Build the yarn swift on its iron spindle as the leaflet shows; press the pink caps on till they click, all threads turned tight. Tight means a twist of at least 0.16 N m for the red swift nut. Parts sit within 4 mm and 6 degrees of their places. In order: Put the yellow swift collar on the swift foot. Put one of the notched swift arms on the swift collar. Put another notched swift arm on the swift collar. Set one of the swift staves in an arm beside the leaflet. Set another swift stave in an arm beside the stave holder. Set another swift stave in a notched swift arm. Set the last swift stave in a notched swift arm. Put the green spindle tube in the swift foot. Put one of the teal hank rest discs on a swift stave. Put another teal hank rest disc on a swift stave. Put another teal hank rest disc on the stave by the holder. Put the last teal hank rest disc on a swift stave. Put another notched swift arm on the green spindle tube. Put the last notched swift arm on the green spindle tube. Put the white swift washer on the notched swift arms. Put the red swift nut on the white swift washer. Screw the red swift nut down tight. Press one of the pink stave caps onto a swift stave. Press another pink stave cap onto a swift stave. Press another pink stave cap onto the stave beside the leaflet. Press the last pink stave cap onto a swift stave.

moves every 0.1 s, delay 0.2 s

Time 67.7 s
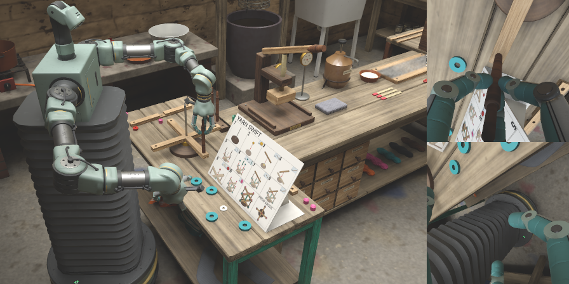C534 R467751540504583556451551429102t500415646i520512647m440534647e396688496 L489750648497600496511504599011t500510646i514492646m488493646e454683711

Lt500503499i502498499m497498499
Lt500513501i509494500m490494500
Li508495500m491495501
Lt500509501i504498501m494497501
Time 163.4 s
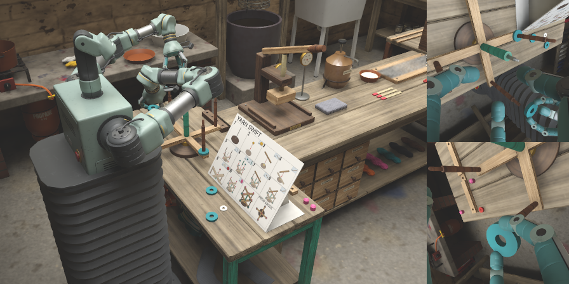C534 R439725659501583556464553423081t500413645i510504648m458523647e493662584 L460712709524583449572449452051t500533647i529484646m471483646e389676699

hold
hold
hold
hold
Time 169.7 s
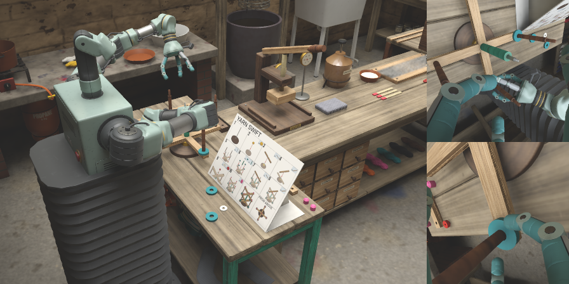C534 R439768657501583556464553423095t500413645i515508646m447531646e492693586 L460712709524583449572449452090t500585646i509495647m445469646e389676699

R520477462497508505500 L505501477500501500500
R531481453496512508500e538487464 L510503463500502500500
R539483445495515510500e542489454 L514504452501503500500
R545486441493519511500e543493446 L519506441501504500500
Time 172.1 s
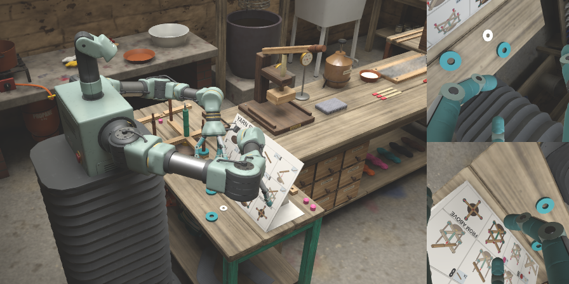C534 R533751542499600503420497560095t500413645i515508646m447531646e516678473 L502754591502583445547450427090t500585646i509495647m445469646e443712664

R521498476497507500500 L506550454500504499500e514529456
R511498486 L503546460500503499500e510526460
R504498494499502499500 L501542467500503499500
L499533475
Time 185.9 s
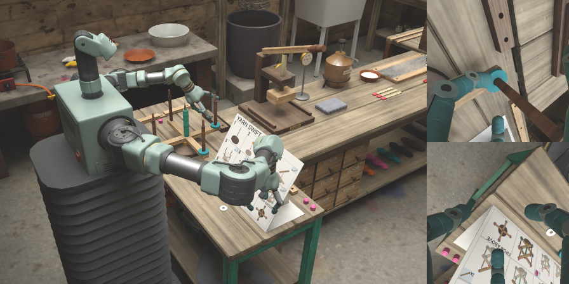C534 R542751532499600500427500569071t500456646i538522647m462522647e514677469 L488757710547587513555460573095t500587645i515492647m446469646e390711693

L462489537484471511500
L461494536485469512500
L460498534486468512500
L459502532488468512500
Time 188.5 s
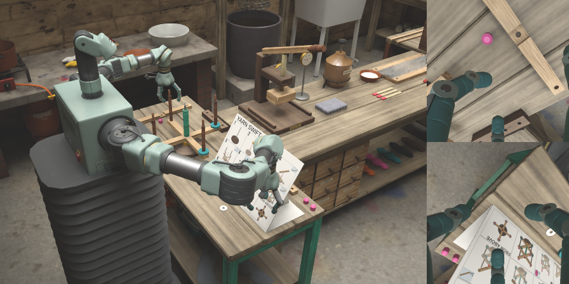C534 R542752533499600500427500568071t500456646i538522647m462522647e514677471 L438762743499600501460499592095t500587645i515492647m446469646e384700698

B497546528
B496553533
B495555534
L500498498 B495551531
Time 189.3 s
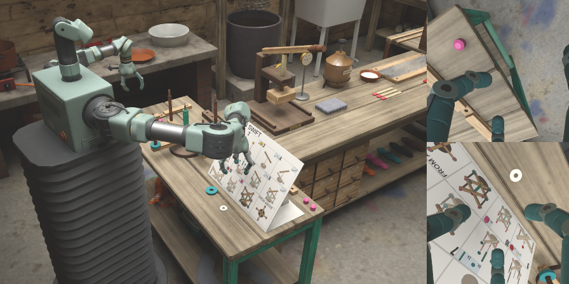C534 R519750586500600499417501556071t500456646i538522647m462522647e502677518 L383763778500600500446500584095t500587645i515492647m446469646e338700722

hold
hold
hold
hold
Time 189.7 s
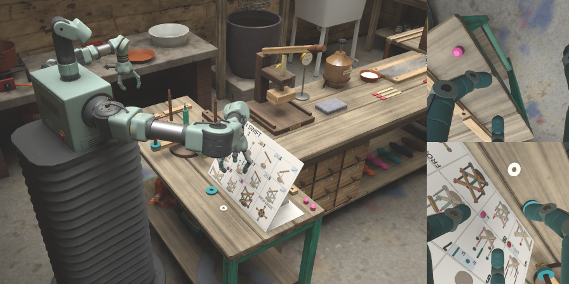C534 R520752586499600500417499556071t500456646i538522647m462522647e502677520 L383761777499600500446499584095t500587645i515492647m446469646e337700723

hold
hold
hold
hold
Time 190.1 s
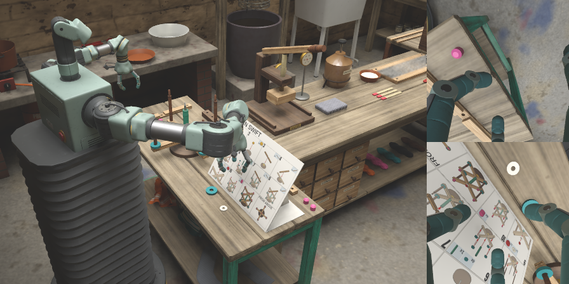C534 R519751587500600499417500555071t500456646i538522647m462522647e502677520 L382762778500600500445500584095t500587645i515492647m446469646e337700723

Rt500485500i492496500m489506500 L500498498
Rt500492501i495498502
Rt500494501i495498502m489507500
Rt500498502i496497502m491506500
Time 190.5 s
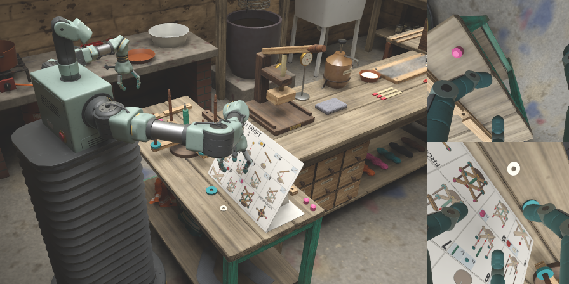C534 R519751587500600499417500555080t500447647i534519647m455526647e502677520 L382762777499600500445500584095t500587645i515492647m446469646e337700723

Rt500497502i496497502m493504500
Rt500496501i496497502
Rt500494501i495497501
Rt500494500i493496500
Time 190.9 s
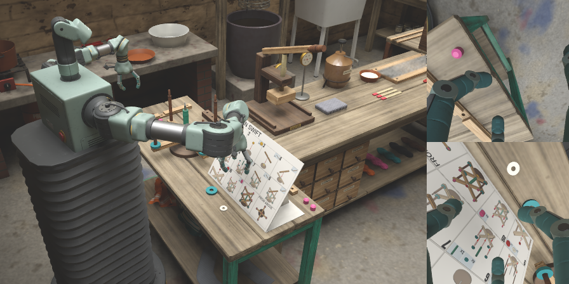C534 R519751587500600499417500555086t500444649i530517650m446531647e502677520 L382762777500600500445500584095t500587645i515492647m446469646e337700723

Rt500494500i492496499
Rt500494500i492496499
Ri492496498
Rt500495500i492495498
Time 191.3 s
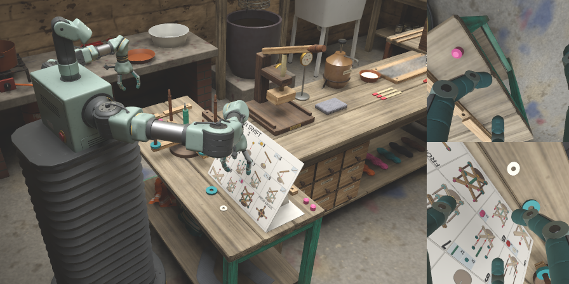C534 R519751587500600499417500555085t500436649i522512650m445531647e502677520 L382762777500600500445500584095t500587645i515492647m446469646e337700723

Rt500495500i492495498
Rt500495500i493496498
Rt500495500i494497499
Rt500495499i496498499
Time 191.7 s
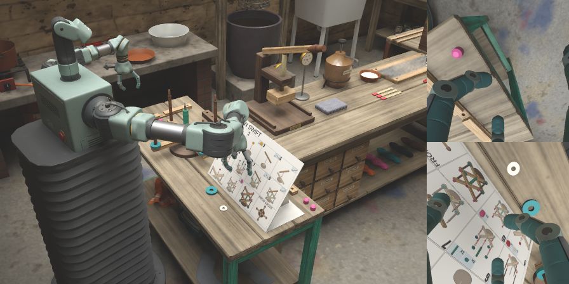C534 R519751587500600499417500555083t500429649i512507648m445531647e502677520 L382762777500600500445500584095t500587645i515492647m446469646e337700723

Rt500494499
R500499499t500494499
Rt500495499
Rt500494499
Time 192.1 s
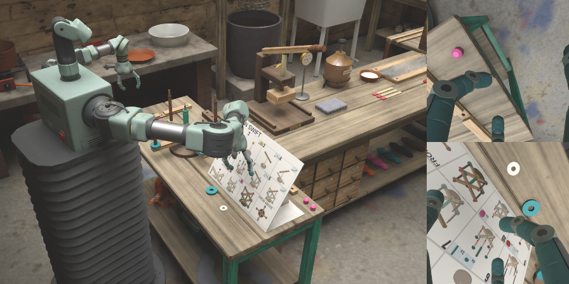C534 R519751587500600499417500555085t500422648i509505647m445531647e502677520 L382762777500600500445500584095t500587645i515492647m446469646e337700723

Rt500494498
R499499499t500494498
R495499501499501499500
R488500505498503498500t500499499
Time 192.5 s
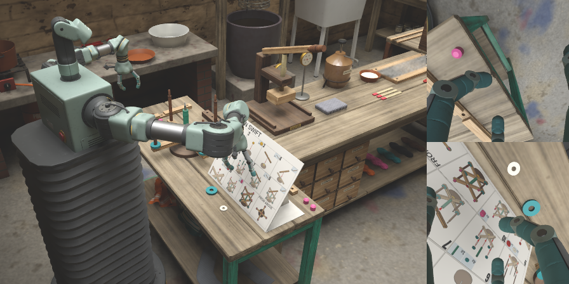C534 R519751587500600499417500555090t500414646i509505647m445531647e502677520 L382762777500600500445500584095t500587645i515492647m446469646e337700723

R477503512496507496500
R465506519493512493500
R457511523491517489500
R452517525489522485500t500499500
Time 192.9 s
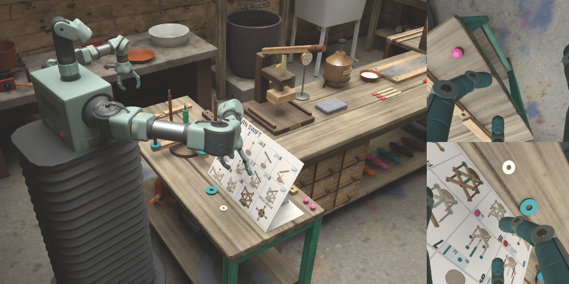C534 R513752590504600495421506561090t500413645i509505647m445531647e503677525 L382762777499600500445500584095t500587645i515492647m446469646e337700723

R452525524488525482500
R455532521488526480500
R461537516490525479500
R468542511491524479500
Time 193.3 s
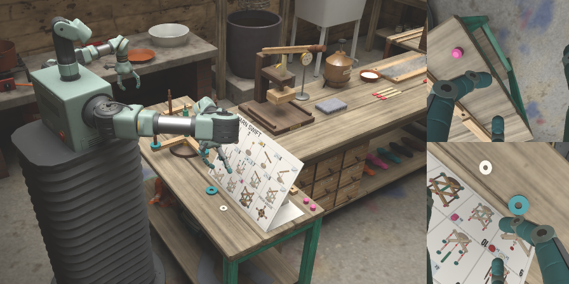C534 R497761598520595477445530578091t500412645i509505647m445531647e508682549 L382762778499600500445500584095t500587645i515492647m446469646e337700723

R476543505493520481500
R485541501495516484500
R493534497497511488500
R499525494499506493500e493518514
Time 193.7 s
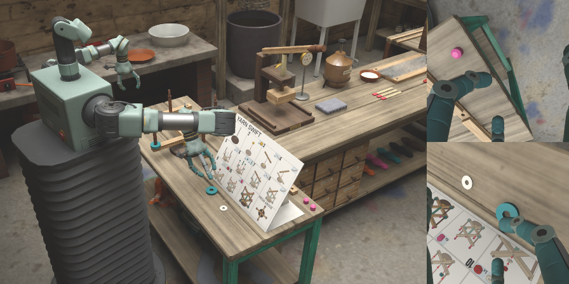C534 R488775601533586461475548584091t500412645i509505647m445531647e505694571 L382762778500600500446500584095t500587645i515492647m446469646e337700723

R501515494500503496500
R502507495
hold
hold
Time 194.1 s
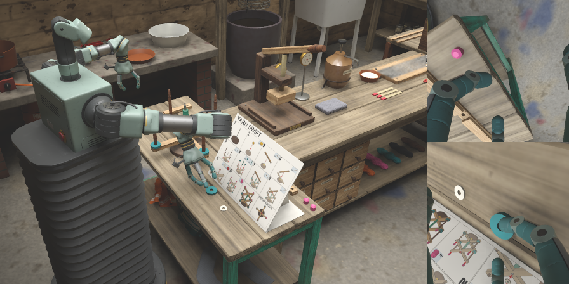C534 R488782600537583458483550585091t500412645i509505647m445531647e503699575 L382762777500600500446500584095t500587645i515492647m446469646e337700723

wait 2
R501503498
R502508496
R504512493
R506514492
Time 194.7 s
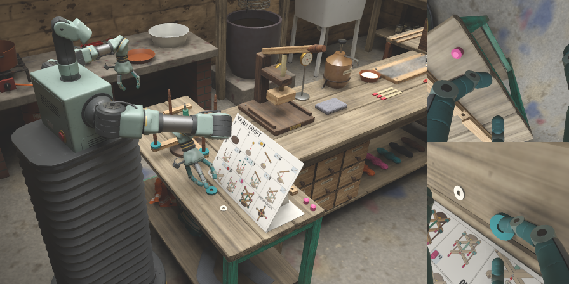C534 R489783599537583458483550585091t500412645i509505647m445531647e503700574 L382762778500600500445500584095t500587645i515492647m446469646e337700723

R506514491500500501500
R506513492
R505510493
R504507495
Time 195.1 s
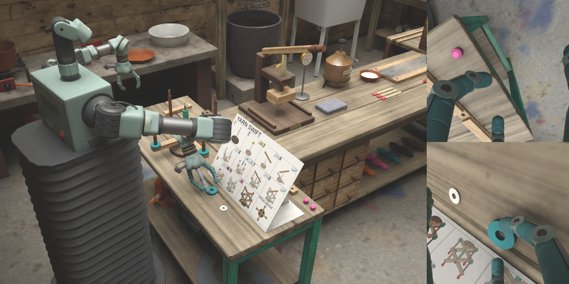C534 R490788597536583458483550585091t500412645i509505647m445531647e503703572 L382762778500600500445500584095t500587645i515492647m446469646e337700723

R502504496
hold
hold
hold
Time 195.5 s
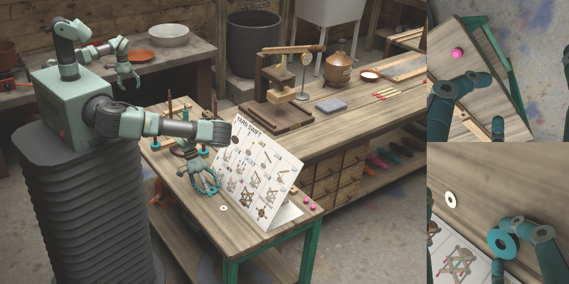C534 R492791596536583458483550585091t500412645i509505647m445531647e503704570 L382762778500600500445500584095t500587645i515492647m446469646e337700723

Rm508496500
Rm511494501
Rm504498503
Rm511494500
Rm511494500
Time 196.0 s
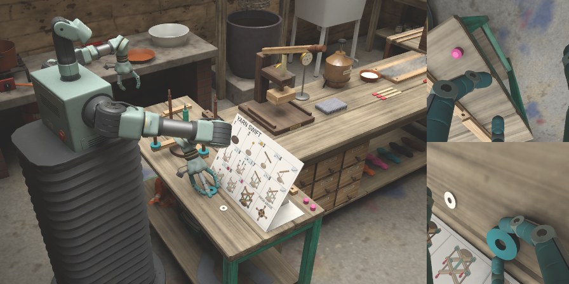C534 R492791596536583458483550585086t500412645i509505647m452528647e503704570 L382762778500600500445500584095t500587645i515492647m446469646e337700723

hold
R500499499i497501499
Ri494503498
Ri491504497
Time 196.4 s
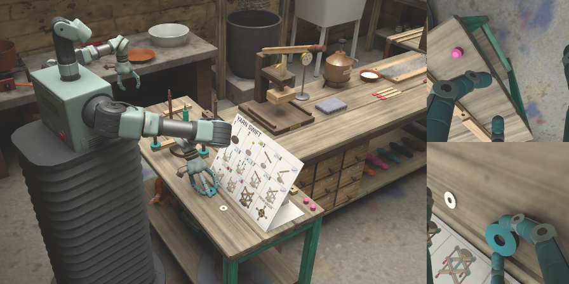C534 R492791596536583458483550585084t500412645i511503647m457525648e503704570 L382762778500600500445500584095t500587645i515492647m446469646e337700723

Ri490504497
Ri489503496
Ri488503496
hold
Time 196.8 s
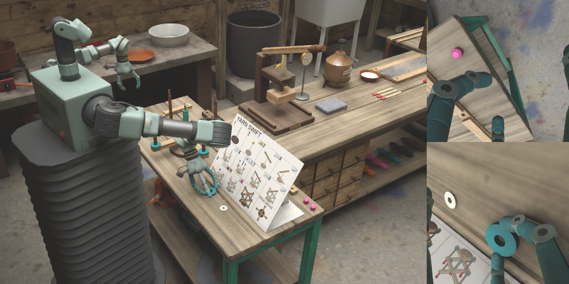C534 R492791596536583458483550585084t500412645i509505647m455525648e503704570 L382762778500600500445500584095t500587645i515492647m446469646e337700723

R500497499 Lt500492501i515491500m504502500
R500489499500499500500 Lt500483501i523486500m511506500
R499478499500497501500 Lt500484501m511506501
R498464501500494503500 Lt500483500m511506500
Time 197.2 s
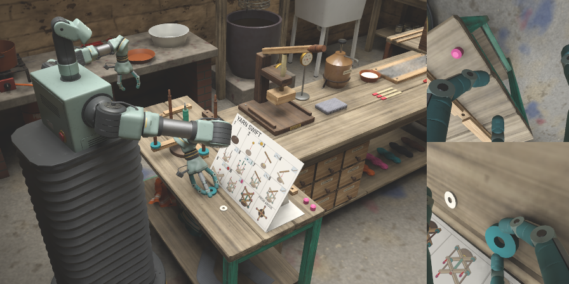C534 R492790596536583458483550585084t500412645i508506647m454526648e503704570 L382762778500600500445500584094t500578647i526485647m450471646e337700723

R496453505501490505500 Lt500481500m504503500
R493442514502485508500 Lt500481500m504503500
R488436522502480509500 Lt500485500m503502500
R483435532502475511500 Lt500498500m501500500
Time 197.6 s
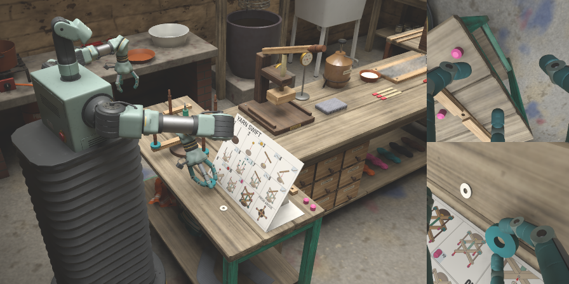C534 R491775598536586463471548583084t500412645i508506647m454526648e505693569 L382762778500600500445500584081t500554647i538478647m459477647e337700723

R480438539503471511500 Lt500497500i493504499m508505499
R478443547503468511500 Lt500497500i501500500m501500500
R476448551504466510500e492461525 Lt500495500i502499500
R476454555504464509500
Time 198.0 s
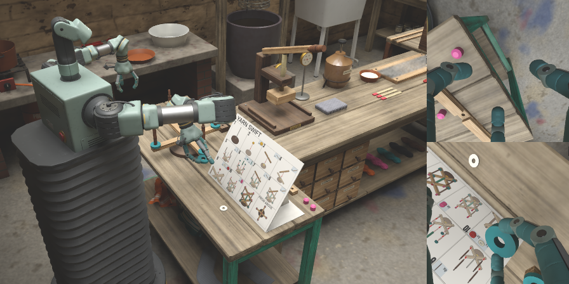C534 R484754612534591478439540569084t500412645i507506647m453526648e506677573 L382762778500600500445500584070t500548647i535480646m465480646e337700723

R475458558505462508500 Lt500498500
R476463559505461506500
R476466560506461504500
R477469561506461502500
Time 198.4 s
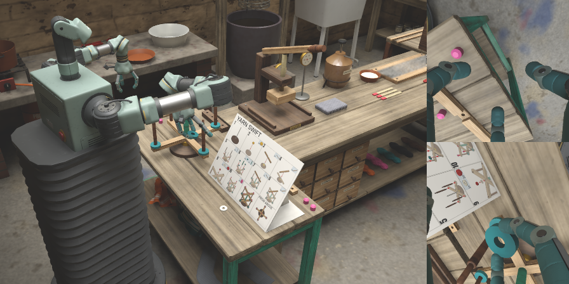C534 R476739633531595497411529536084t500412645i507506647m453526648e502665583 L382762778500600500445500584072t500544647i538478647m462478647e337700723

R477472563507461501500
R477474565508461499500
R477476567508462497500
R477479568508463495500
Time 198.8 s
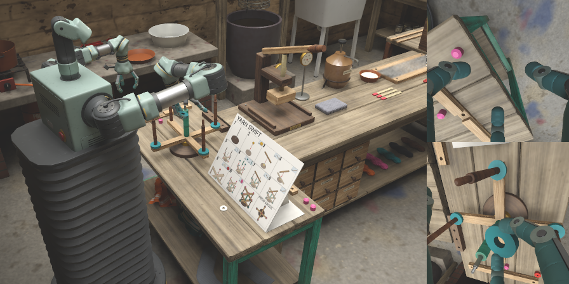C534 R467729656525595518404527493084t500412645i507506647m453526648e497660592 L382762778500600500445500584072t500544647i538478647m462478647e337700723

R478481570509465494500
R479484570509467493500
R480488571509469492500
R481493569508473492500
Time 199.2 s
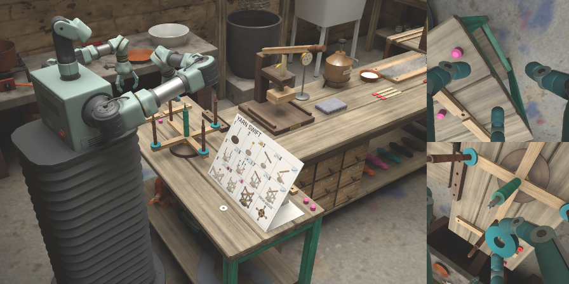C534 R459722682519591537417535456084t500412645i507506647m453526648e490659604 L382762778500600500445500584072t500544647i538478647m462478647e337699723

R483499565508477492500
R487506555507483494500
R491512543505487495500
R495518526504492496500
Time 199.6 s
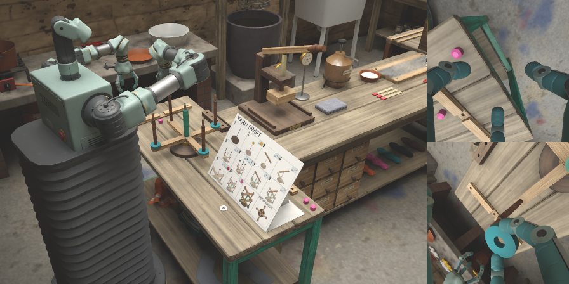C534 R453721706514586549437546438084t500412645i507506646m453526648e480663616 L382762778500600500445500584072t500544647i538478647m462478647e337699723

R498519513503495497500
R500514503502497499500
hold
R500501498
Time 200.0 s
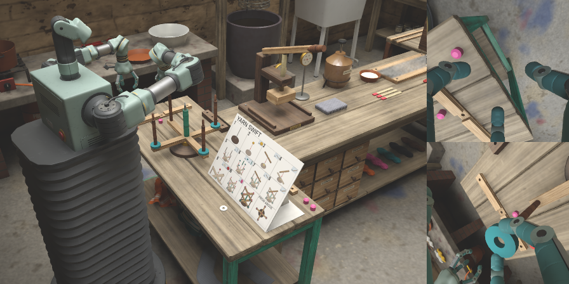C534 R452728714513584553444551434084t500412645i507506647m453526648e477669620 L382762778500600500445500584072t500544647i538478647m462478647e336699723

hold
hold
hold
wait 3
R501500497
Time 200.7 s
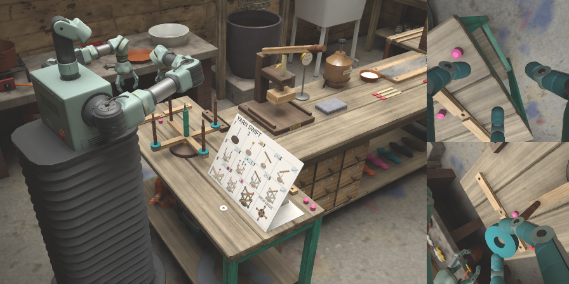C534 R452728714513583554445551434084t500412645i507506647m453526648e477670620 L382762778500600500445500584072t500544647i538478647m462478647e337699723

R502501497
R502502497499500501500
R502503498
R501506498
R500510498
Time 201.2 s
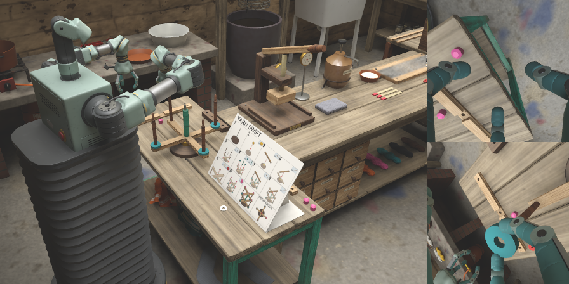C534 R452729714512584553444550434084t500412645i507506647m453526648e478670620 L382762778500600500445500584072t500544647i538478647m462478647e337699723

R500512498
R500513498
R500513498
R500514498
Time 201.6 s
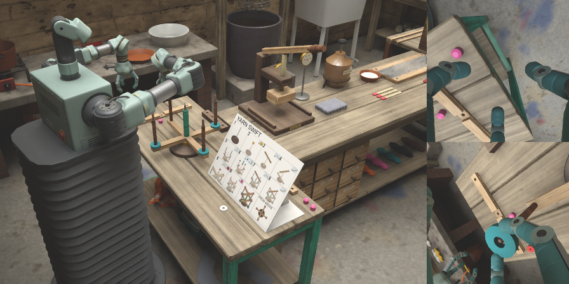C534 R453733714512584553444550434084t500412645i507506647m453526648e478673620 L382762778500600500445500584072t500544647i538478647m462478647e337699723

R500514498
R500512498e497507503
R499507498
hold
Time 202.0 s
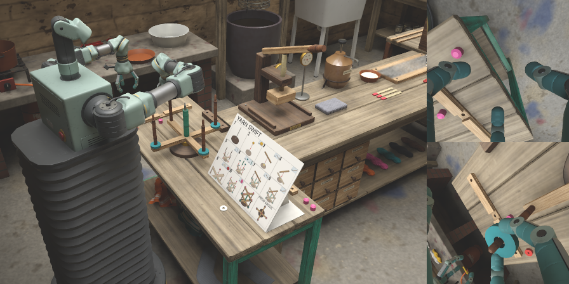C534 R453739714512584553444550434084t500412645i507506646m453526648e478676620 L382762778500600500445500584072t500544647i538478647m462478647e337700723

hold
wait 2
R500500499
R500502499501500500500
R500504499
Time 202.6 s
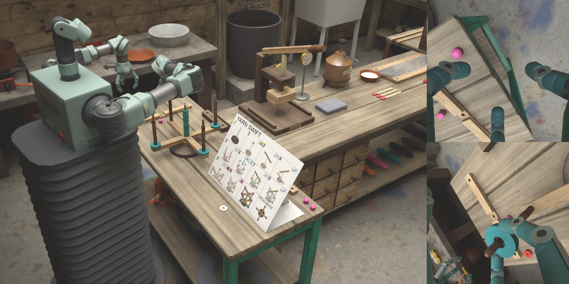C534 R453740714512584553444550434084t500412645i507506646m453526648e478676621 L382762778500600500445500584072t500544647i538478647m462478647e336700723

R500506498501500501500
R500512498
R500519498
R500528498
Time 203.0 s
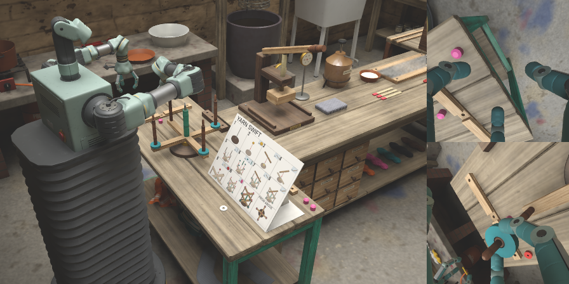C534 R453742714512584553444550434084t500412645i507506646m453526648e478679620 L382762778500600500445500584072t500544647i538478647m462478647e336700723

R499536499
R499545498
R499549498
R500546498
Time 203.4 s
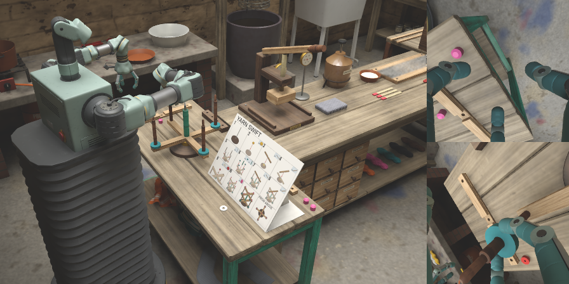C534 R453753714511584553444550434084t500412645i507506646m453526648e477687621 L382762778500600500445500584072t500544647i538478647m462478647e336700723

R500540498
R500530498
R499521498
R499511498
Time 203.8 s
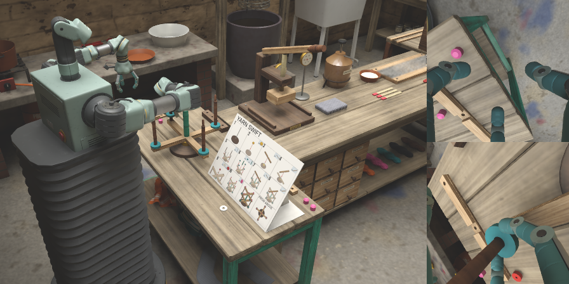C534 R453769714511584553444550434084t500412645i507506646m453526648e474698621 L382762778500600500445500584072t500544647i538478647m462478647e336700723

hold
R500500498
hold
hold
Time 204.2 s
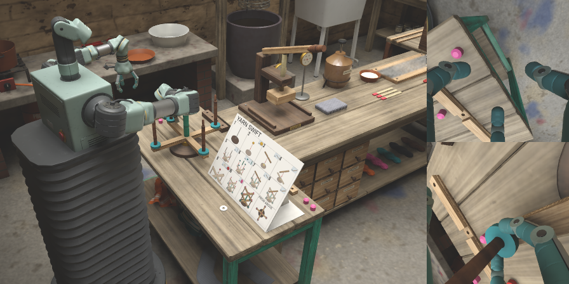C534 R452773714511584554444550434084t500412645i507506646m453526648e473701621 L382762778500600500445500584072t500544647i538478647m462478647e336700723

Ri505503500m491505499
Rm489506499
Rm489506499
Ri506502500m495503499
Ri504501500m501500499
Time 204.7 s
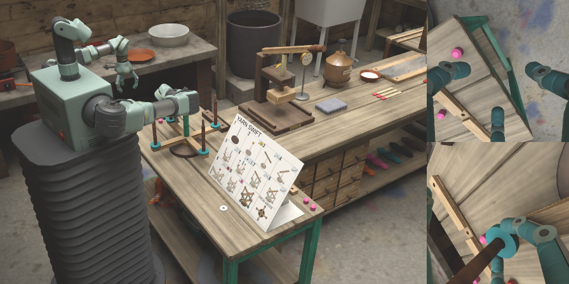C534 R452773714511584554444550434093t500412645i511508646m446530648e473701621 L382762778500600500445500584072t500544647i538478647m462478647e336700723

Rm504499500
Ri502501501m503499500
hold
Rt500501500i502501502m501499500
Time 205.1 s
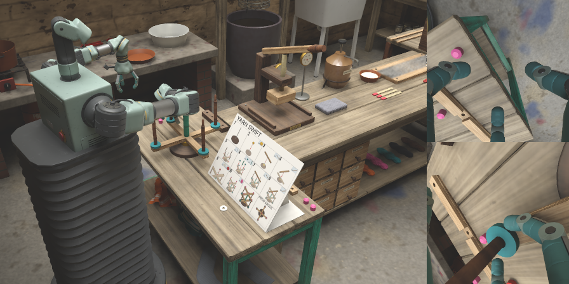C534 R452773714511584554444550434095t500413645i514509646m445531647e473701621 L382762778500600500445500584072t500544647i538478647m462478647e336700723

Ri502501502
Ri501501502
Rt500499500i500501501
Ri500501500
